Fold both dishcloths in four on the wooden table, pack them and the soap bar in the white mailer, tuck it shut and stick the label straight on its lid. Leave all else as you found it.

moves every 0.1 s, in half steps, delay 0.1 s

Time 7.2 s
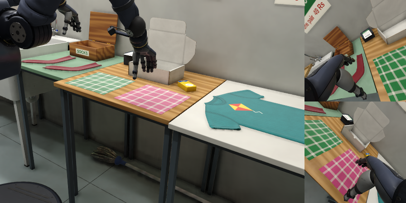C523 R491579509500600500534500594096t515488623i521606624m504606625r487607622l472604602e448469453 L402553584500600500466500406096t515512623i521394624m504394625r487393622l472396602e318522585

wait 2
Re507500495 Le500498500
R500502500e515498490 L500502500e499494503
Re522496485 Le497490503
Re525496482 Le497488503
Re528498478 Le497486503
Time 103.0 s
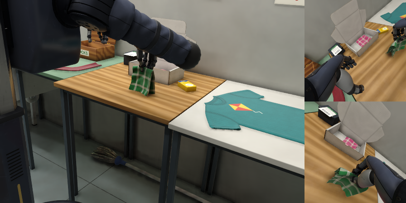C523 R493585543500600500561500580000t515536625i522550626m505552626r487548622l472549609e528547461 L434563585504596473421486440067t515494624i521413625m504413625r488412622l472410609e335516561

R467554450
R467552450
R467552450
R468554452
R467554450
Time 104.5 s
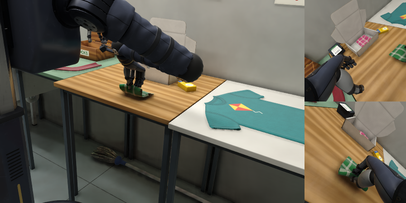C523 R481598527500600500546500589000t515536625i522550626m505552626r487548622l472549609e529554449 L434563585504596473421486440067t515494624i521413625m504413625r488412622l472410609e335516561

R510440524500452500500
R508454520501450502500
R508460520501450502500
R506462521501450502500
R506464521500448500500
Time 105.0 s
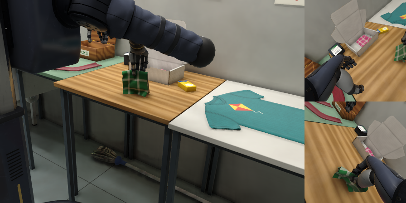C523 R484584533500600499502501600000t515536625i522551626m505552626r487548622l472549609e536541448 L434563585504596473421486440067t515494624i521413625m504413625r488412622l472410609e335516561

R504464522500448500500
R503468523501450502500e509466507
R501474519503452501500
R498482516502452499500
R495490515500452500500
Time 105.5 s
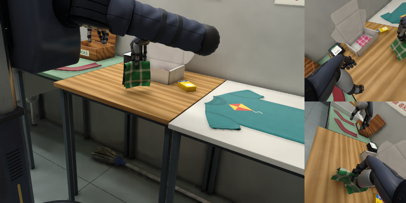C523 R484575539500600500453500588000t516536625i522551626m505552626r487548622l472549609e539532450 L434563585504596473421486440067t515494624i521413625m504413625r488412622l472410609e335516561

R493494516500454500500
R493494514500454500500
R492496512500454500500
R494498511501456502500
R497498508501472502500
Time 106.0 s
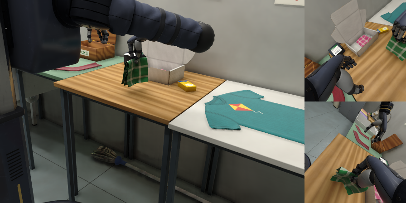C523 R483574542500600500423500564000t516536625i522551626m505552626r487547622l472549609e536532457 L434563585504596473421486440067t515494624i521413625m504413625r488412622l472410609e335516561

hold
R499500498
R499500498
hold
hold
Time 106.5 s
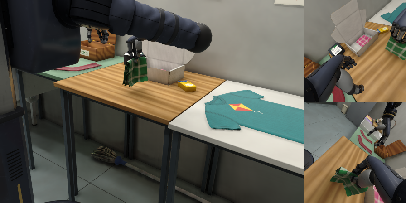C523 R482574543499600500418499558000t516536625i522551626m505552626r487547622l472549609e535533459 L434563585504596473421486440067t515494624i521413625m504413625r488412622l472410609e335516561

hold
hold
hold
hold
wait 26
R513520490
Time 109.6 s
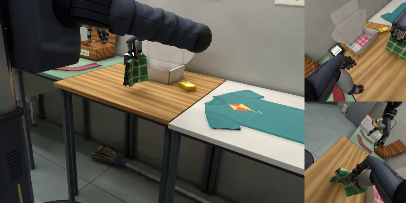C523 R482574543499600500418499558000t516536625i522551626m505552626r487547622l472549609e535533459 L434563585504596473421486440067t515494624i521413625m504413625r488412622l472410609e335516561

R528540483
R539542474
R544532470e514504460
R550524467
R553520466
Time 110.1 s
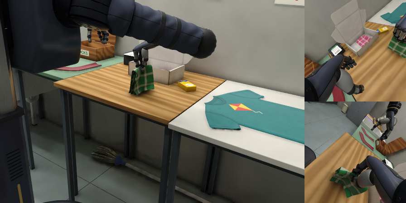C523 R491582537499600500418499558000t516536625i522551626m505552626r487547622l472549609e537535452 L434563585504596473421486440067t515494624i521413625m504413625r488412622l472410609e335516561

R553520466499500498500
R553524466
R550530467
R548536468
R546542469
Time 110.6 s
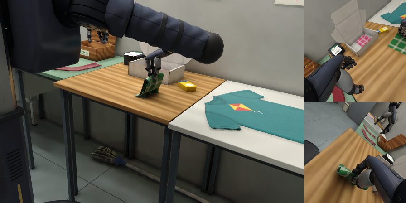C523 R506590527500600500418500558000t516536625i522551626m505552626r487547622l472549609e540537439 L434563585504596473421486440067t515494624i521413625m504413625r488412622l472410609e335516561

R547546471
R547548471
R547548471e500506474
R544546470e501504476
R541542473
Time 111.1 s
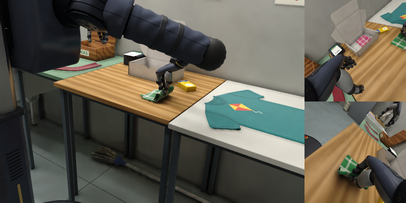C523 R518602520500600500418500558000t516536625i522551626m505552626r487547622l472549609e540539432 L434563585504596473421486440067t515494624i521413625m504413625r488412622l472410609e335516561

R525528482
hold
hold
R500500500
Ri497480491
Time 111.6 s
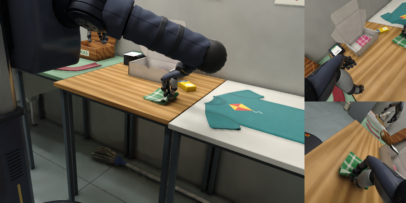C523 R522606517500600500418500558000t516536625i522551626m505552626r487547622l472549609e540540430 L433563585504596473421486440067t515494624i521413625m504413625r488412622l472410609e335516561

R502500499t502524489i498489495m500497497r499506500l499506501
R504500499t499502498i499507500m499511500r499515501l498515501
R504500499t499486500i499520500m499520501r500523500l500521500
R504500499t499482501i500519500m500516500r500517500
R503500497t500483501i500516499m500512500r501508499
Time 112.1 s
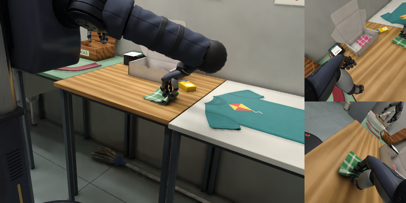C523 R523606517500600500418500558017t515532624i521563626m504565626r487565623l471566610e540540429 L434563585504596473421486440067t515494624i521413625m504413625r488412622l472410609e335516561

Rt500494500i500506499r501505499l501506499
R501494497m500502500
R504484499r500503500
R504466499
R502456499
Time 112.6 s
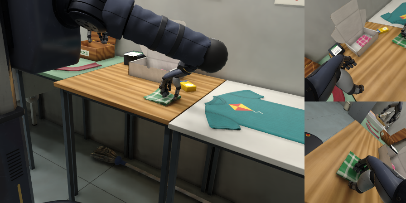C523 R524604516500600499418500558036t515521625i521573625m504573626r488573622l472574609e540540429 L434563585504596473421486440067t515494624i521413625m504413625r488412622l472410609e335516561

R502470499
R502490499
hold
hold
R507514497500502500500
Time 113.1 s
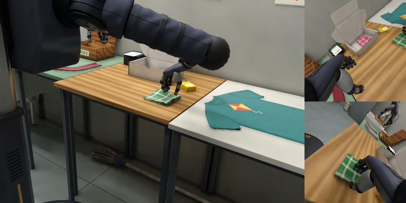C523 R524599516500600500418500558036t515521625i521573625m504573625r487573622l472574609e541538428 L434563585504596473421486440067t515494624i521413625m504413625r488412622l472410609e335516561

R515528494500504500500
R515536494500504500500
R509534496500504500500
R506530498
R501526497
